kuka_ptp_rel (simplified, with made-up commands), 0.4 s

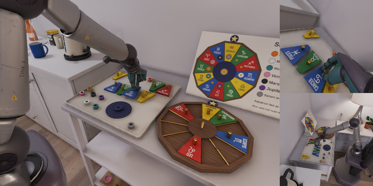R joints 2 25 9 101 30 23 -50, 581 105 46, 0 0 -100, 87 50 -1, 4, tips 15 36 124, 24 56 126, 7 54 125, -10 40 60, -21 40 54. Torso joints 470. Base. Camera 133 -420 462, 56 62 -55, 73 -69 -3

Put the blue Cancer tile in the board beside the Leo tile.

PTP_REL {A1 3.60, A2 -6.61, A3 -6.62, A4 0.63, A5 -0.51, A6 8.53, A7 1.40}
GRIP(0.0)
SET_ring({ring_x 0.1, ring_y 1.0, ring_z -0.3})
